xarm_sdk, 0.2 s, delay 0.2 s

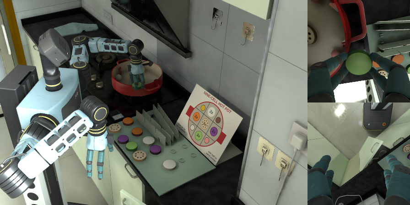R 328 -291 339, 0 0 -100, 0 100 0, 112, tips 19 -66 131, 19 66 131, -19 66 131, -19 -66 131. L 289 464 173, 1 0 -100, 50 -87 0, 44, tips 19 30 131, 19 -30 131, -19 -30 131, -19 30 131. Base. Camera 665 -1138 1213, -14 80 -58, 98 17 0
right.set_servo_cartesian([328.3, -291.0, 338.6, 179.8, 0.0, -180.0])
right.set_gripper_position(850)
right.move_thumb(18.6, -65.9, 131.1)
right.move_index(18.6, 65.7, 131.2)
right.move_middle(-18.6, 65.7, 131.2)
right.move_ring(-18.6, -65.7, 131.2)
left.set_servo_cartesian([288.6, 463.8, 173.2, 179.7, -0.3, 29.7])
left.set_gripper_position(337)
left.move_thumb(18.6, 30.2, 130.9)
left.move_index(18.6, -30.2, 130.7)
left.move_middle(-18.6, -30.1, 131.0)
left.move_ring(-18.6, 30.1, 131.0)
base.move(0.0, 0.0, 0.0)

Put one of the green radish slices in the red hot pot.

right.set_servo_cartesian([328.4, -291.2, 338.5, 179.9, 0.0, -180.0])
right.move_thumb(18.6, -65.8, 131.2)
left.set_servo_cartesian([208.4, 550.5, 170.3, 179.9, -0.1, 37.2])
left.set_gripper_position(226)
left.move_thumb(18.5, 28.2, 130.5)
left.move_index(18.6, -26.6, 130.1)
left.move_middle(-18.6, -26.6, 130.4)
left.move_ring(-18.6, 26.4, 130.4)
base.move(0.1, 0.1, 0.0)
